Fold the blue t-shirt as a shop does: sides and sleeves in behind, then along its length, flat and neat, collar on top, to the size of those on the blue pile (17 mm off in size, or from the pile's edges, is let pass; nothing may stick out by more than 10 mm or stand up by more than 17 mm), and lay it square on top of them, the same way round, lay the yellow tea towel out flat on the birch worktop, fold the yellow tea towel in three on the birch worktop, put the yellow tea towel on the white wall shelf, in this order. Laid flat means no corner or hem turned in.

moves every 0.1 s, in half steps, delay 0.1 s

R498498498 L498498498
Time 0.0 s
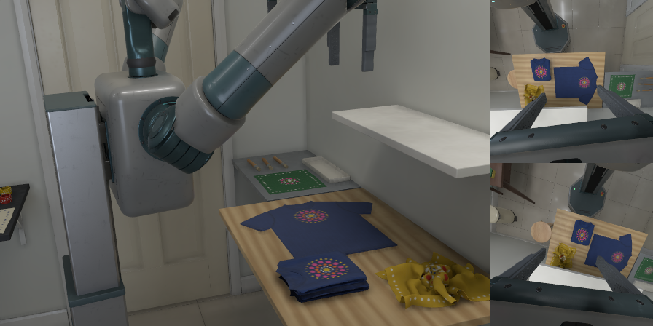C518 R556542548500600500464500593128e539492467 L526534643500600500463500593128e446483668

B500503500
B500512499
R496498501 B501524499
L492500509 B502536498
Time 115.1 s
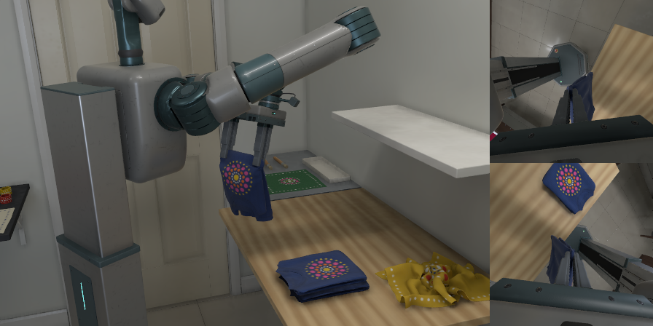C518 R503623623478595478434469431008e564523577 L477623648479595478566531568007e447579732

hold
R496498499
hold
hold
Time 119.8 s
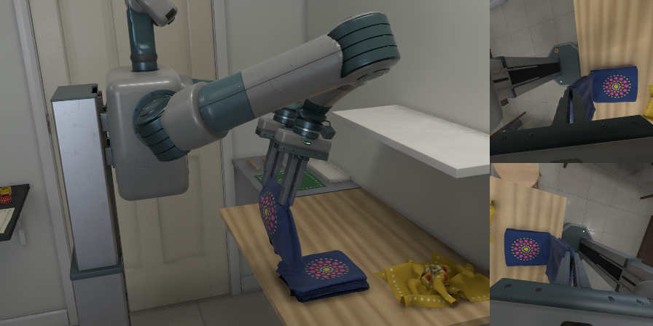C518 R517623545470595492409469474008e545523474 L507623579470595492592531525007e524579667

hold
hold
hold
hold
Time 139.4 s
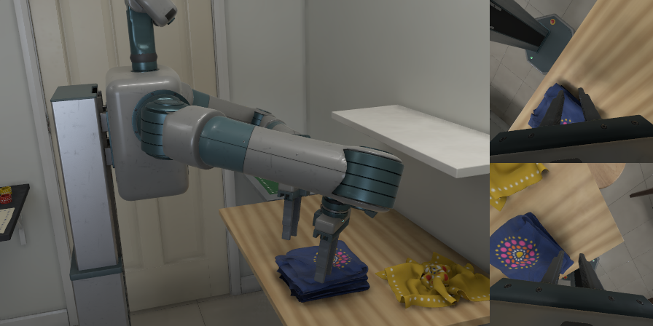C518 R538670538485599503454495411037e544576456 L523670597488598487545517588036e505605686

R478494498510460490500e492496486 L479494492501458496500
R478494498510460492500 L479496492500460498500
R480496498508462491500 L481496492500462498500
R482496499508464491500 L483496493500464498500
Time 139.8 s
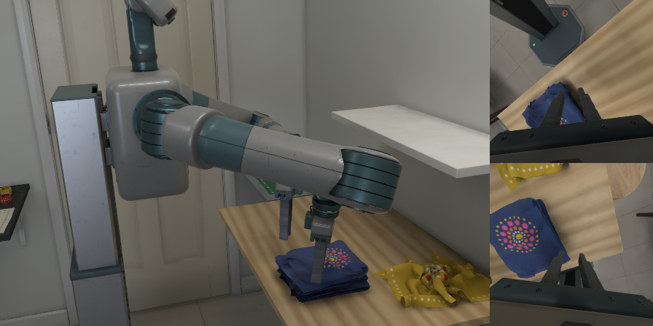C518 R535670538489599506476503403037e543576454 L519670596493599486523516596036e503608687

R484496499508464491500 L485496491501464496503
R484496499508466491500 L487496494501466496500
R486496501508468491500 L487496494500468498500
R486498501507470493500 L489498494500470498500
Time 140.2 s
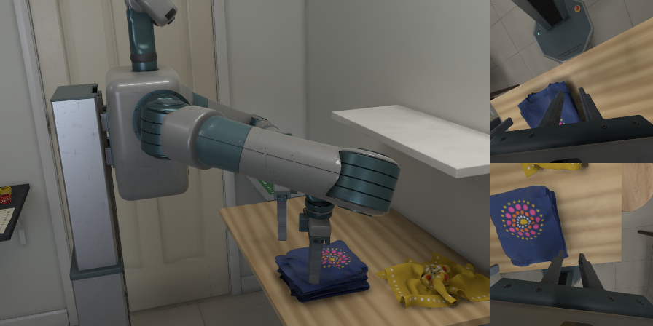C518 R532669537493599508497508400037e541576452 L517669595498599485503515599039e502610687

R487498502507472493503 L491498494500470498500e499508494
R489498502507472495500 L493498495500472498500
R491498502505474495500e499494496 L492498497502474498500
R493498503505478495500e500492500 L492498497500478498500
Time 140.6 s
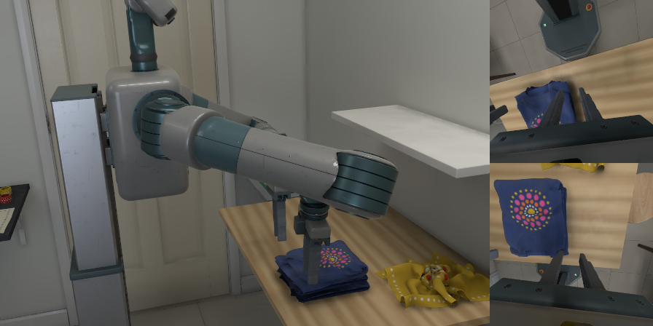C518 R530669537495599511514512402040e540576450 L516669593501599485486515598039e501612686

R493498503505482495500 L494498497500480498500
R494498501503488496500
hold
hold
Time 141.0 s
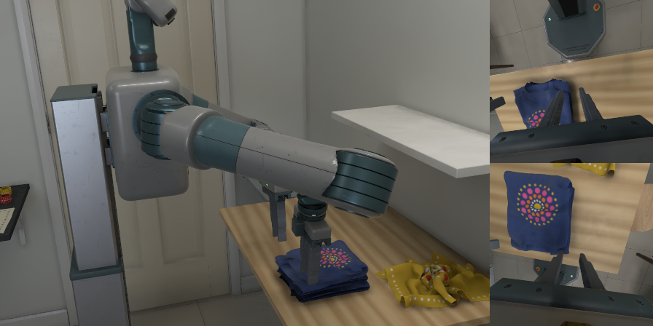C518 R530669538496599513524514404040e540575449 L516669593503599486476514596039e501614685

R498498502
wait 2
R497502504500500500497 L496504497500500500497
R495508505 L495510495500500500491
R495516507500500500494 L496516491
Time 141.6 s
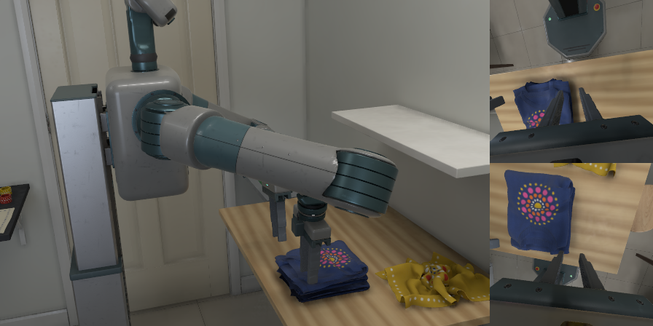C518 R530669538496599513525514404039e540575449 L516669593503599486476514596039e501614685

R492522509500500500487 L494522487500500500493
R492528509 L495526485
R492532509 L497532485500500498497
R494534509 L496534489
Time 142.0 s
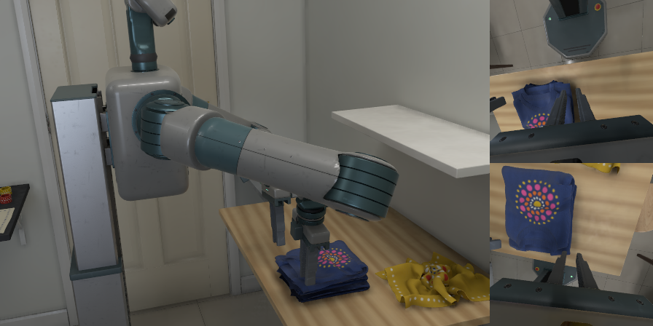C518 R529673539496599513525514404024e541578451 L515673591503599486475514596023e501617683

R494534509 L495534493
R495532507 L497532495
R495530505500500498497 L499528496
R497524504 L498524498
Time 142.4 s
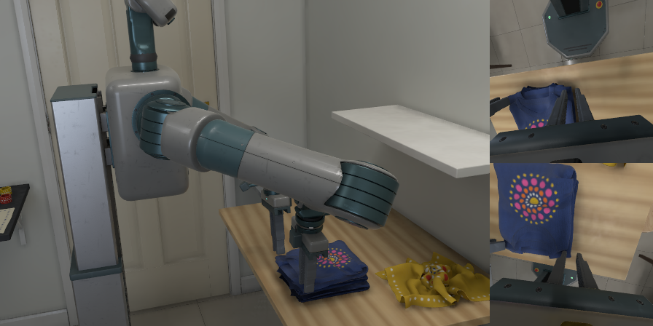C518 R528679540496599513525514404024e541582453 L515679589504599487476514596020e499620681

R498518502 L498518500
L498510500
hold
hold
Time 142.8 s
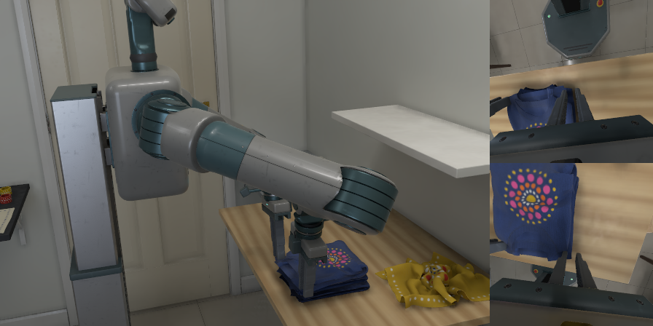C518 R528682541497599514525514404021e541585453 L515682589504599486476514596020e498622681

R497504506e508498512 L498502498
R494502509 L499502496
R492502513 L499502492
R491502515 L500502490
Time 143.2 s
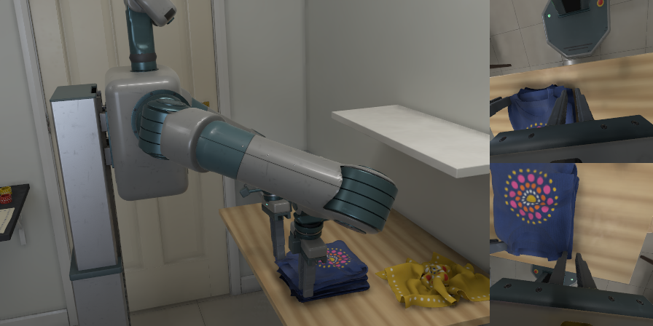C518 R528682541497599514525514404021e541584454 L515682588504599486475514596020e498622681

R491502515 L500502490
R491502515 L500502490
R489502514 L500502490
R489502516 L500502490
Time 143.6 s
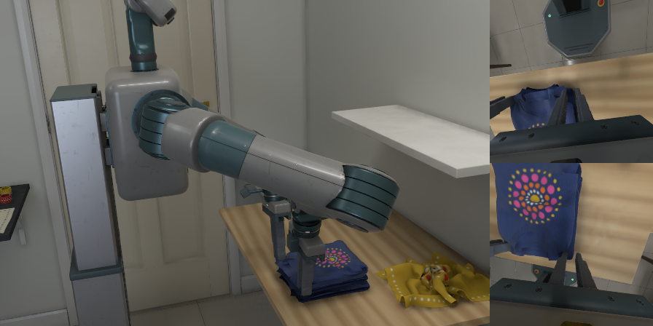C518 R527682543497599513525514404021e543585456 L515682587504599487476514596020e499623679

R489502516 L500502490
R491502515 L500502490
R492502511
hold
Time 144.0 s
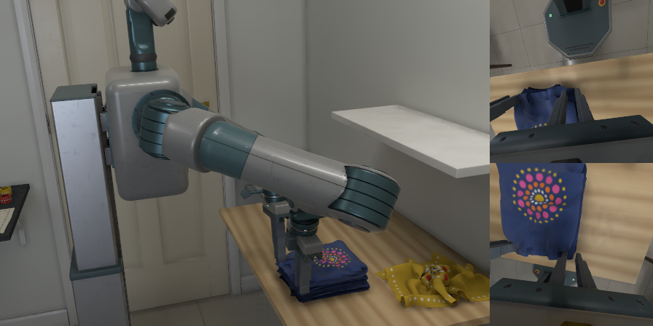C518 R526682545497599513525514404021e544586458 L515682585504599486476514596020e500623678

hold
hold
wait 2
R496498501 L498496498
R496492501 L498492500
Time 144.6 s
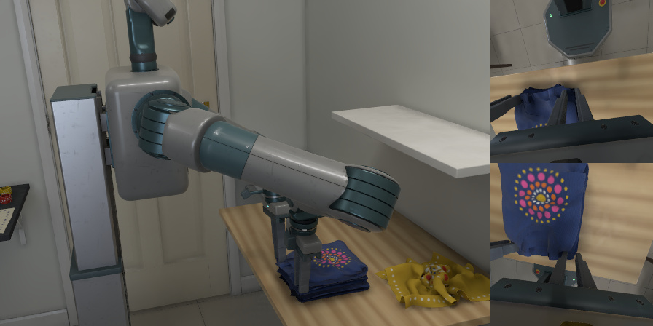C518 R526682545497599513525514404021e544586459 L515682585504599486476514596020e500623677

R498484502 L498484500
R498478500500500500503 L498476502500500500503
R500472498 L499470504
R505470497 L501470506500500500504
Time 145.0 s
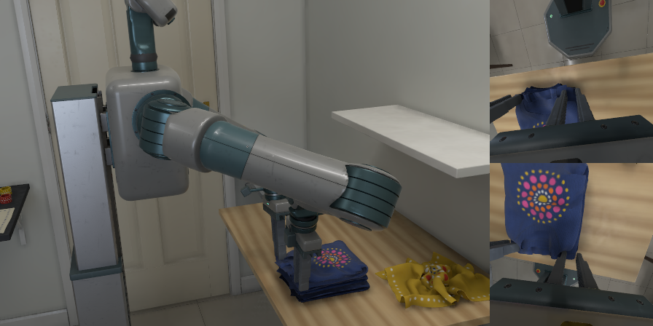C518 R526679545497599513525514404024e544585458 L516680585504599487475514596023e501622677

R511470498500500500503 L506470511
R515470497500500500505e503470494 L512470514500500500503e510474514
R521474498 L515472519
R523476496 L517476519
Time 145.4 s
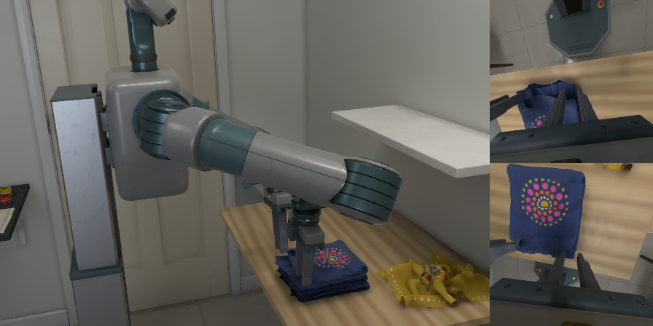C518 R528675545497599514525514404029e544582457 L517675586504599486475514596029e502619678

R521482498 L515482517
R517486497 L514486515
R510492500
hold
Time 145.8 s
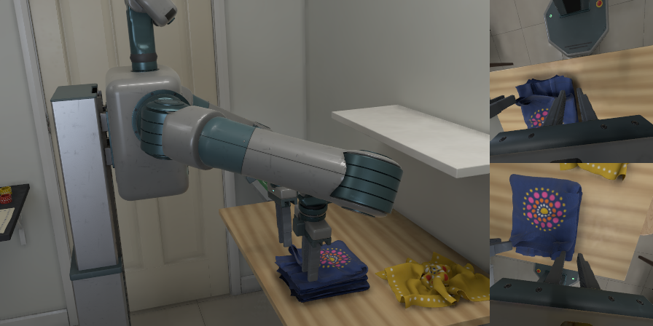C518 R531672544497599514525514404029e544578456 L520672589504599487475514596029e503616681

R500496500
hold
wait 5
R500500502500492498500 L500500502500506498500
R502502502501484496500 L502500502501514496500
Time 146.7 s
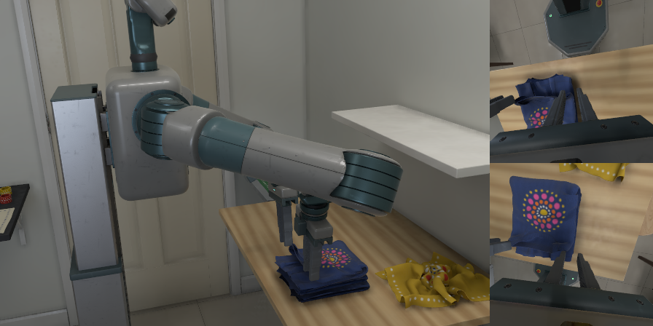C518 R532671544497599514525514404029e543577455 L520672589504599487475514596029e503615681

R504502503501478494500 L504502503501522494500
R503502505501474494500 L506502503501526494500
R503502505501470494500 L506504503503530492500
R505504505501466492500 L506504503503534492503
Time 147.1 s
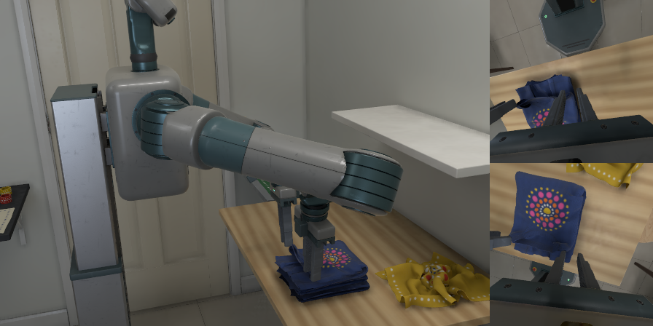C518 R533672544498599514535514407029e544577456 L521672590505599487486514598029e503614682

R505504505502464490500e506492509 L506504501504536491500
R505504505502462490500 L508502501504538491500
R505502505500460490500 L506502499504540491500
R505502505500458490503 L506502501504542491500
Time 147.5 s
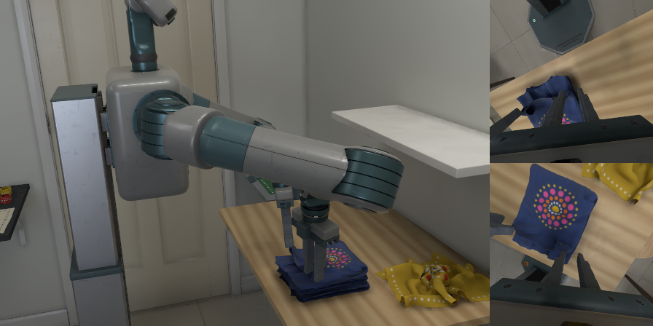C518 R534673545500599514554512417029e545576457 L522673590507599488507512599032e505612682

R507502507500456488500 L508502499504544491500
R507502507500454488500e510488514 L508502499506546489500e514474501
R506500509500452488500e509488516 L509502498506548489500
R504500509501452486500e510486514 L509500498506548489500
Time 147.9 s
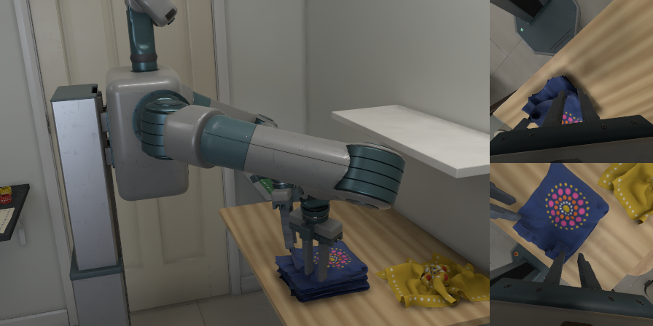C518 R535674546502599515574508433032e546575458 L524674590509599488532509594032e506609682

R504500509501452486500e509488518 L509500498506548489500
R502502509498452487500 L506500499508548489500
R504500511498452487500 L509500498508548489500
R504502511498454487500 L507502497508546489500
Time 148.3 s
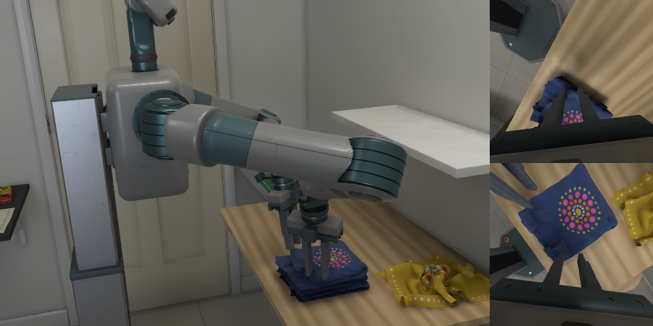C518 R537674547506599516590502456032e547573461 L526674589513599489557502582032e509605681

R504502511498454487500 L509502496508546489500
R502502511498456487500 L507502495508544489500
R502500511496458487500e512488521 L505502495508542491500
R501500508496460487500e512484521 L505500495508540491503
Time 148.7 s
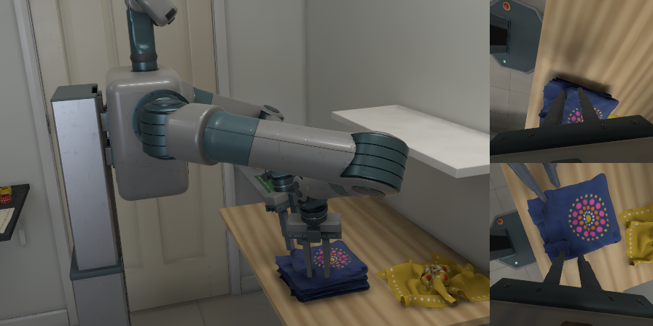C518 R538675549508598517598495482032e549572463 L527675588516598490577494563032e511601679

R501500508498462489500e506496513 L505500495508538491500
R501502508498464489500e500512502 L505500495508536491500
R501502508498466491500e500514502 L503502496507534493500
R499500508498470491500 L503500496507530493500
